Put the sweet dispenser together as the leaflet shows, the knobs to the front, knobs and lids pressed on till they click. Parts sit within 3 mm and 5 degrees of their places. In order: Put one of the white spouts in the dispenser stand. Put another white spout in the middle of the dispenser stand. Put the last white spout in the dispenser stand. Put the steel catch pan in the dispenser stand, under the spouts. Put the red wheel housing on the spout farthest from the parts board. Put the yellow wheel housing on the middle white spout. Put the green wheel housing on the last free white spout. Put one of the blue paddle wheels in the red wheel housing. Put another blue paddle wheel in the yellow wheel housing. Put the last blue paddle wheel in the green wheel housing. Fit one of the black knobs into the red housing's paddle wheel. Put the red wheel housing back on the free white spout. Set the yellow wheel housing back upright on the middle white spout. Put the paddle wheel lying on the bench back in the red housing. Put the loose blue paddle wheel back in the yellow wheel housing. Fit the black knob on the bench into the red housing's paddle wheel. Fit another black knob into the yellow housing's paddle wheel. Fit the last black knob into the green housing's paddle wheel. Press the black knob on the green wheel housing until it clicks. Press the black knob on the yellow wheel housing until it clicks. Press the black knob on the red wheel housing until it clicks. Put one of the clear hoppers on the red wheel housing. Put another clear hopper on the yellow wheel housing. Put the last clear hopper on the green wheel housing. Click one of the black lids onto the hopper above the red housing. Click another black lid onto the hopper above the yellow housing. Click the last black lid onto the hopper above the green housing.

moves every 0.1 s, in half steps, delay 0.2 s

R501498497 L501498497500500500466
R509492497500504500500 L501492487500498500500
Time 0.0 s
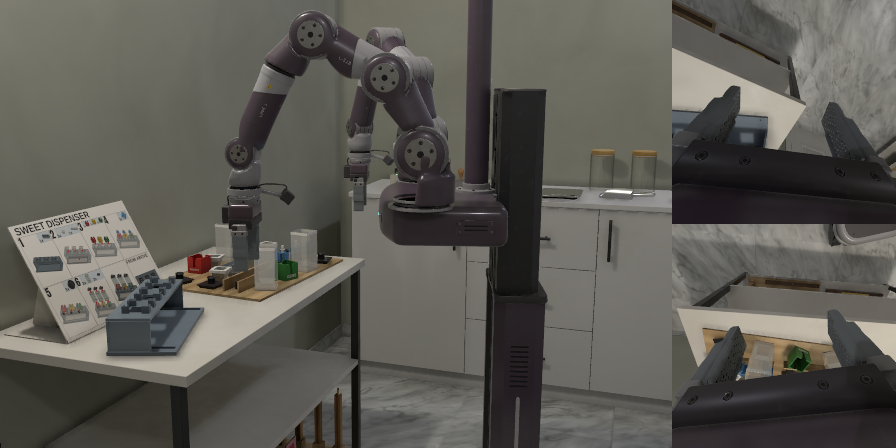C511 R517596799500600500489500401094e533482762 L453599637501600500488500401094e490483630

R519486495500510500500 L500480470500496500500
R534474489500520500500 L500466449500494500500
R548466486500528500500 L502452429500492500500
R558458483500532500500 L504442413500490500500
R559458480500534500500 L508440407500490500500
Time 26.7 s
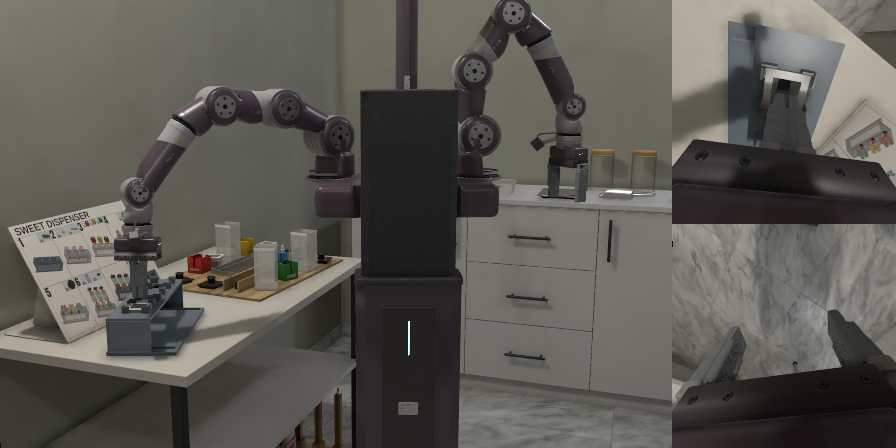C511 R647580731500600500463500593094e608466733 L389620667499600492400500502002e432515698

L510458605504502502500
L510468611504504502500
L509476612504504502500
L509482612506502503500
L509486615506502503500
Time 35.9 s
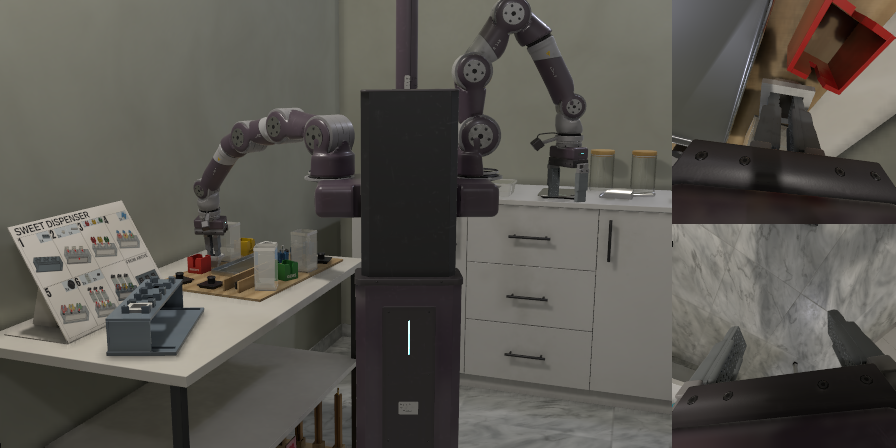C511 R647580731500600500463500593094e608466733 L403643842504598519402500520013e439543792

L500434492500496500500
L501412486500492500500
L499400476500486500500
L497398465500482500500
Re500502500 L496402449499478499500e505396468
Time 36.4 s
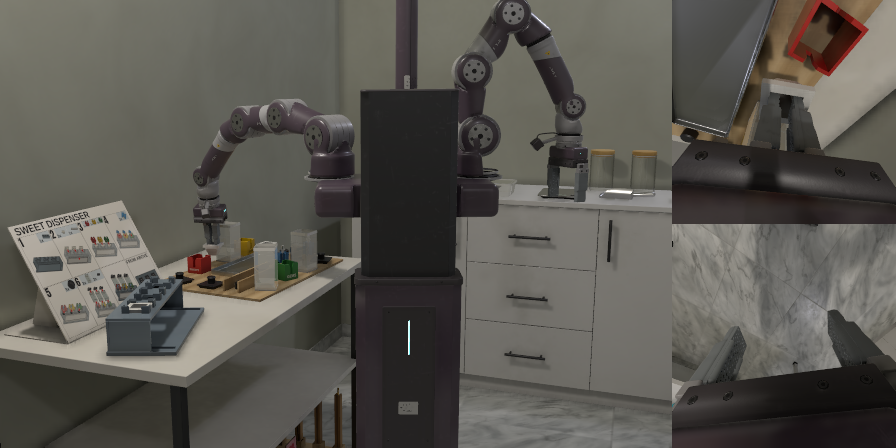C511 R647580731500600500463500593094e608466733 L403628840502598520401499516013e440524790

L495410436499476499500
L494416426499472499500
L493428416499470499500
L492436409499470499500
L491446402499468499500
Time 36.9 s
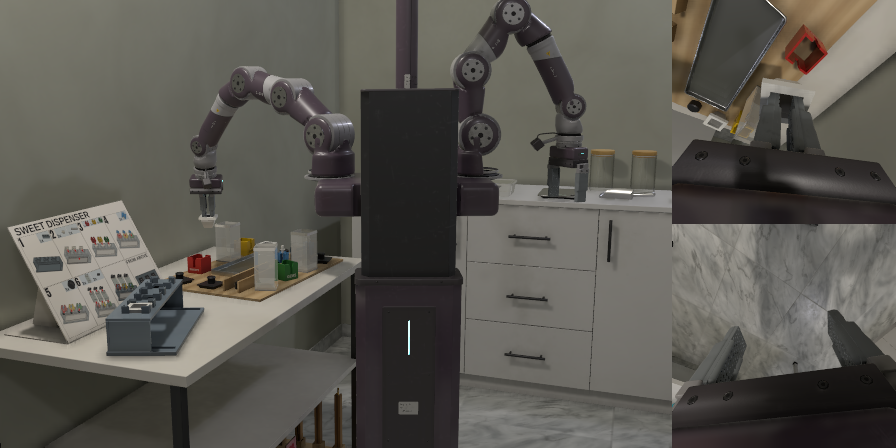C511 R647580731500600500463500593094e608466733 L401605825498598520400499494013e442499779

L492456398499466499500
L491464394499466499500
L491472391499464499500
L491476391499462499500
L491484391497462500500
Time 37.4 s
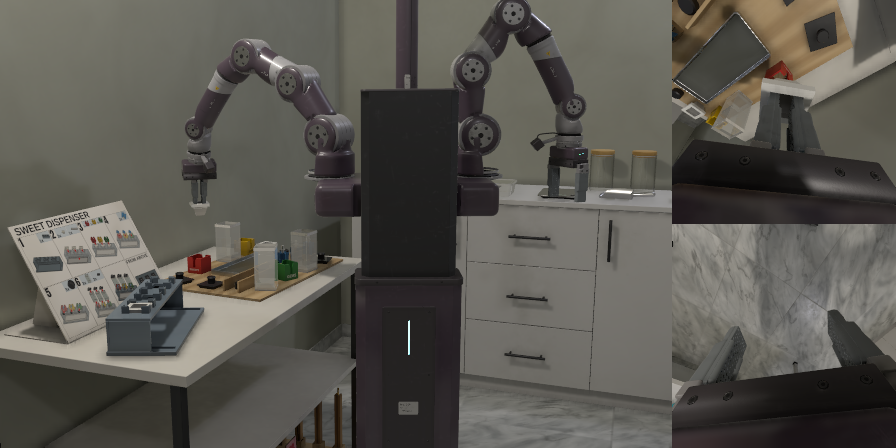C511 R647580731500600500463500593094e608466733 L398592799492598520406500465013e446485763

L489488388497462500500
L490494389499462499500
L490498389499462499500
L491502388497462500500
L491506388497462500500
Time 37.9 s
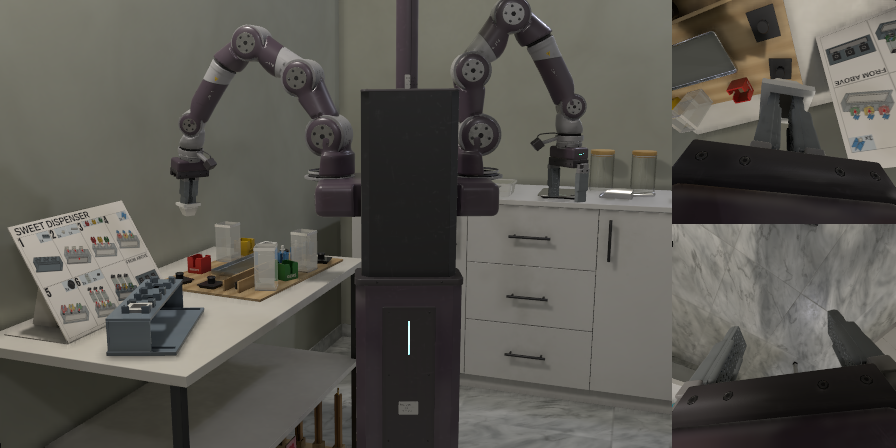C511 R647580731500600500463500593094e608466733 L396589770487598516424501435013e447480748

L491510388497462500500
L491512388497462500500
L491516388497464500500
L490520389500464500500
L491524391500466500500
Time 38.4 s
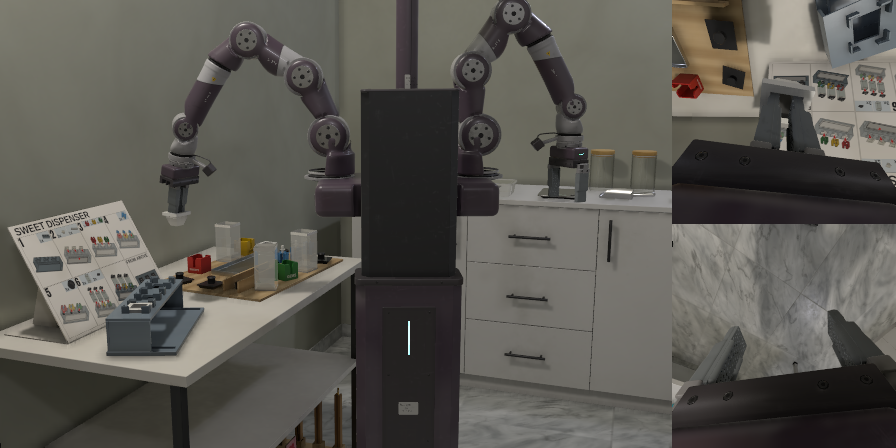C511 R647580731500600500463500593094e608466733 L393592741483598510449500414013e446480735

L493528392497468500500
L493532392497468500500
L493536395497470500500
L492542398497472500500
L494550399499474501500
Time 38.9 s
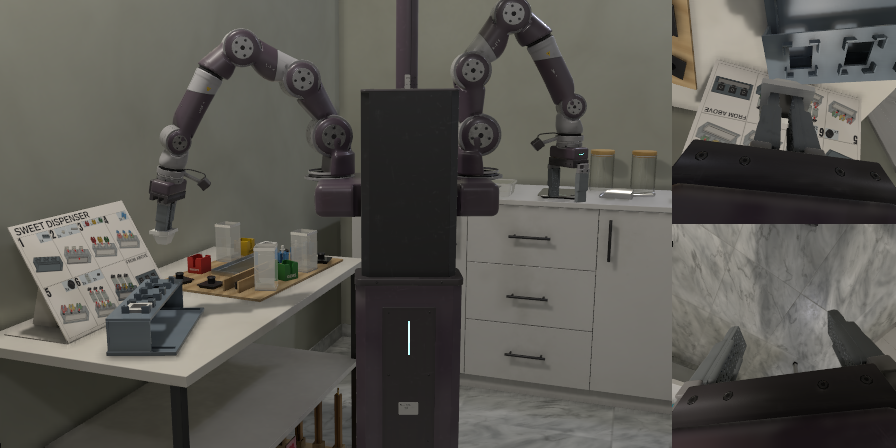C511 R647580731500600500463500593094e608466733 L391599713481598506476501403013e441487720

L495558409499478501500
L496562425497482500500
L499560449497488500500
L501548472499492501500
L500526489
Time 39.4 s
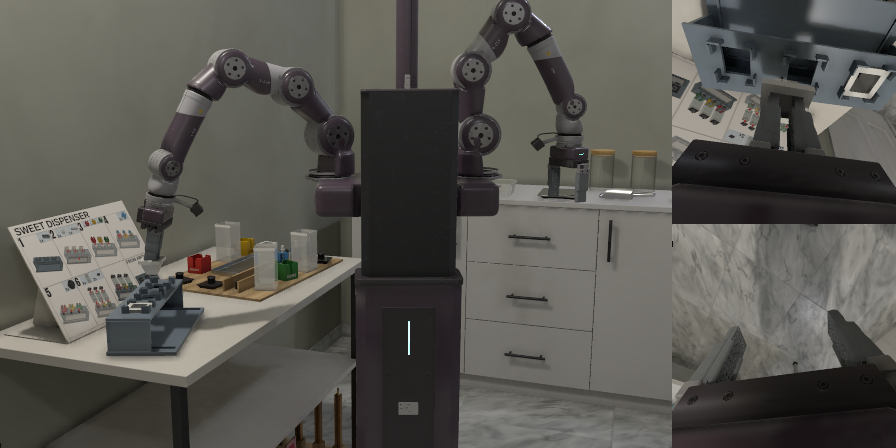C511 R647580731500600500463500593094e608466733 L389613691481598502496501400015e436501707

hold
hold
hold
hold
hold
L501498504
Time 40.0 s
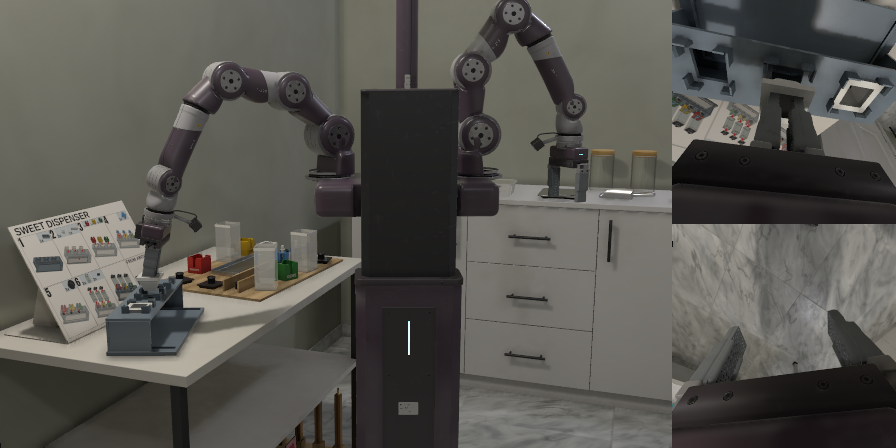C511 R647580731500600500463500593094e608466733 L389619688480598501498500400013e435504706

hold
hold
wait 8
L500514500
L499528499
L500532500497500500500
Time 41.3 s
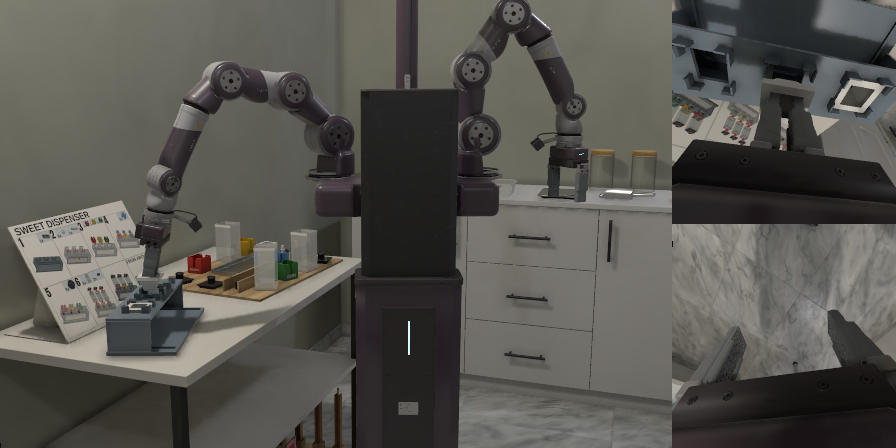C511 R647580731500600500463500593094e608466733 L389620688480598501498500400013e435505705

L499526501
L500526503
Re500502500 L501526501e488518492
L503522500
L501518501
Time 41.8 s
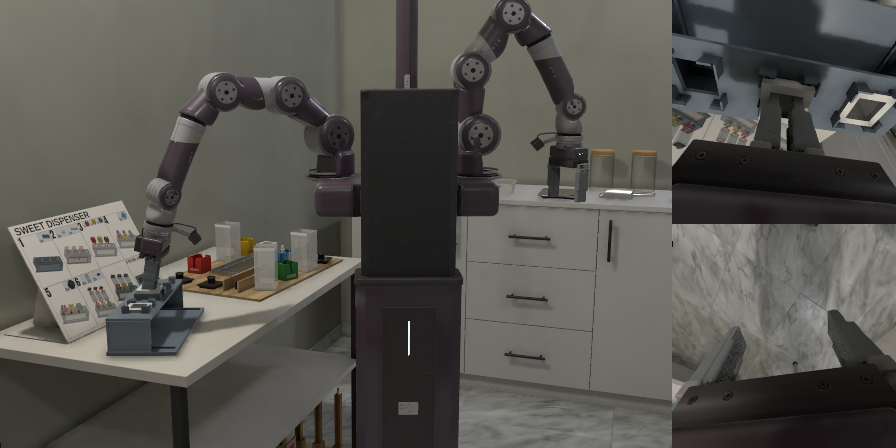C511 R647580731500600500463500593094e608466733 L388628688480598500498499400013e432511704

L501508501
hold
hold
hold
hold
hold
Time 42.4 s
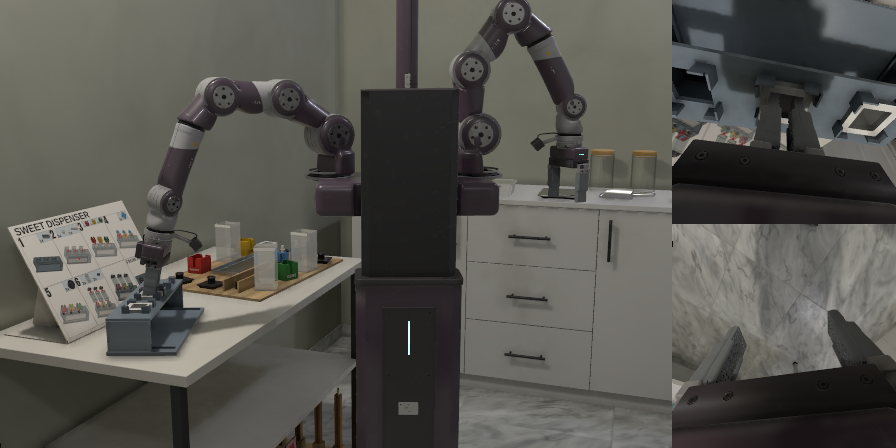C511 R647580731500600500463500593094e608466733 L389630688480598500498499400013e431513704

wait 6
L500498503500500500493
L500494503
L500480500
L501462501
L505444514
L510436534500502500500
L516438561500504500500
